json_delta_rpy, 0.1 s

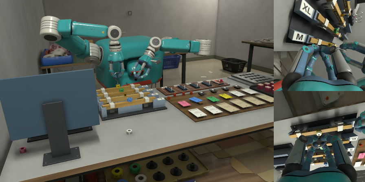R 325 -228 942, 0 1 -100, 92 40 0, 14, tips 0 -14 123, 14 0 123, 0 13 123, -14 0 123. L 328 -113 917, 21 -67 -71, 82 -27 50, 3, tips 0 8 122, 8 0 121, 0 -8 122, -8 0 122. Base. Camera 1358 -677 1241, -83 45 -33, 49 87 -4

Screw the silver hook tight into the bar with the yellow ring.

{"right": {"index": {"index_x": 0.5, "index_y": 0.0, "index_z": -1.1}}, "left": {"grip": 0.00}}
